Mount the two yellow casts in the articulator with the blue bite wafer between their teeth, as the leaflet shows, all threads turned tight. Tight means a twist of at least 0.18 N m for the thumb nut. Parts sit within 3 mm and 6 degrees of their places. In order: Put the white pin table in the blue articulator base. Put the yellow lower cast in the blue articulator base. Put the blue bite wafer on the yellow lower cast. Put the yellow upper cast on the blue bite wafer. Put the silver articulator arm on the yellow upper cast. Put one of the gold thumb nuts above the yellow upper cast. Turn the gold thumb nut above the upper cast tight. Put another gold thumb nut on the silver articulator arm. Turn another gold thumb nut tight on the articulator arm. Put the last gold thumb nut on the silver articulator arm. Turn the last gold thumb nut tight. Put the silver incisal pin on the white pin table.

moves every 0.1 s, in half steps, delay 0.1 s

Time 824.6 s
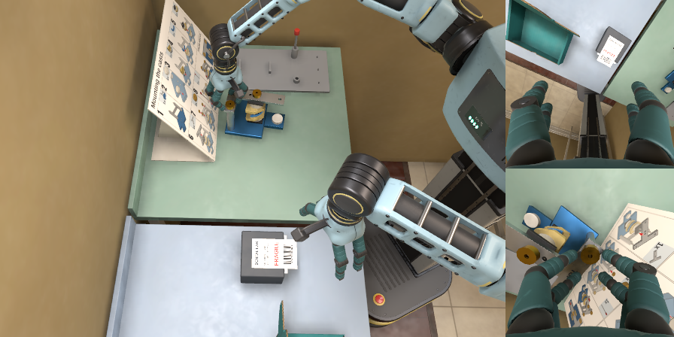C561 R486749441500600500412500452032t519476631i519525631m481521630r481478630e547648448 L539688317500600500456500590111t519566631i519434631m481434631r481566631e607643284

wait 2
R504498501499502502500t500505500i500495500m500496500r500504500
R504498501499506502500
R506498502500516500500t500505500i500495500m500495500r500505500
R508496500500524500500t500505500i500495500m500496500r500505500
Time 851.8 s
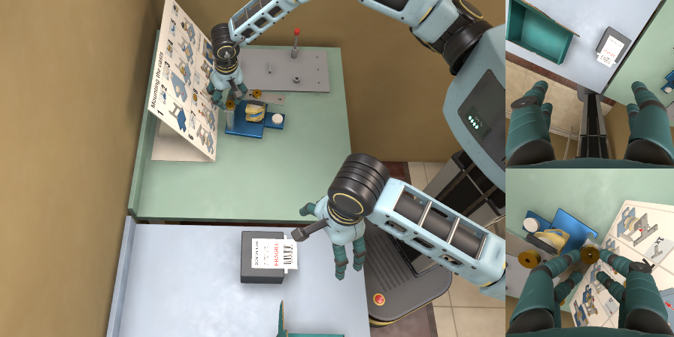C561 R486749441500600500407500462022t519481631i519520632m481517631r481482631e547647448 L539688317500600500456500590111t519566631i519434631m481434631r481566631e607643284

Rt500509497i500483494m500487495r500513495
Rt500510496i500481493m500486494r500514494
Rt500511497r500511496
Rm500494498
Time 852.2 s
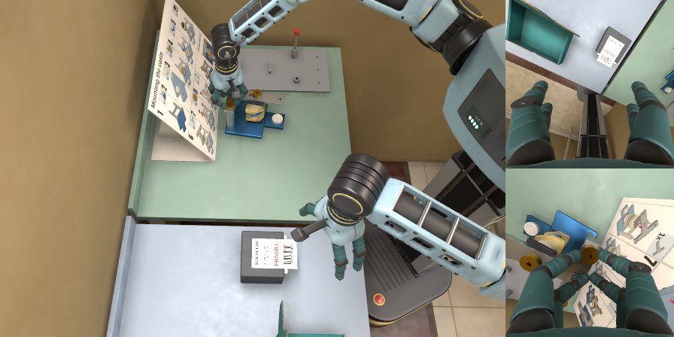C561 R486749441500600500406500465019t519483631i519518631m481506627r481493627e547647448 L538688317500600500456500590111t519566631i519434631m481434631r481566631e607643284

Rt500511496
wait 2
R504498499500498500500t500505498i500491497m500498499r500502499
R502498499500496500500t500500501i500499500m500500499r500500499
R502498499500490500500t500498500i500502500m500502500r500498500
R501496498500482500500t500496500i500504500m500504500r500496500
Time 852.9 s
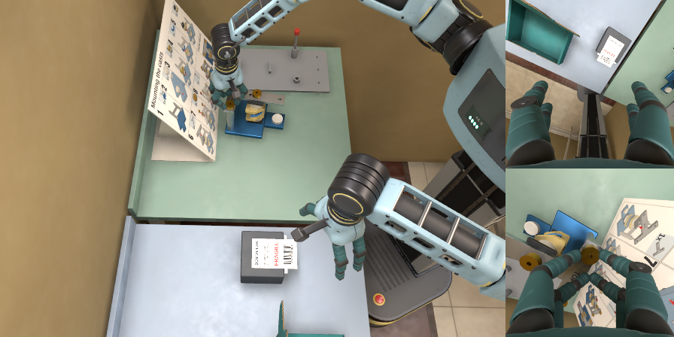C561 R486749441500600500407500462022t519481631i519520631m481507627r481492627e547647448 L539688317500600500456500590111t519566631i519434631m481434631r481566631e607643284

R501498498500480500500t500494500i500506500m500511502r500490502
R501498498500480500500t500494500i500506500m500513503r500488503
Rt500498500i500502500m500512503r500489503
Ri500499500m500509502r500492502
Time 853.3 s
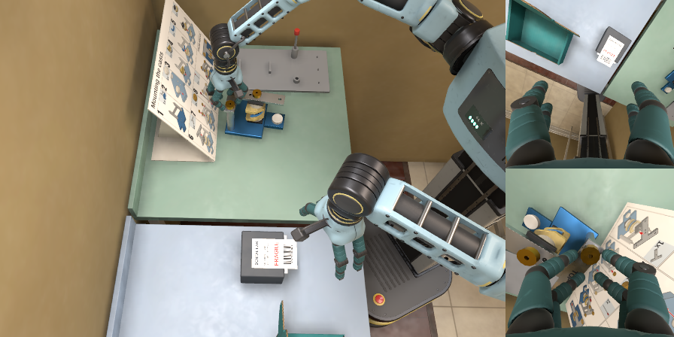C561 R486749441500600500412500452034t519475631i519526631m481518630r481482630e547648448 L538688317500600500456500590111t519566631i519434631m481434631r481566631e607643284

Rr500495501
hold
hold
R504496499501502502500t500505500i500494500m500496501r500504501
R504496499501506502500
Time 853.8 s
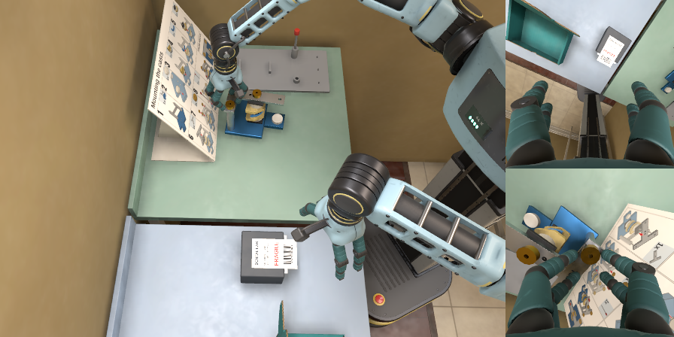C561 R486749441500600500412500452031t519476631i519524631m481523631r481477631e547648448 L539688317500600500456500590111t519566631i519434631m481434631r481566631e607643284

R506496500500516500500t500505500i500494500r500504500
R508498500500524500500t500505500i500499500m500495500r500505500
R506498500500520500500t500502500i500495499m500497499r500503499
Rt500505498i500489496m500491497r500509497
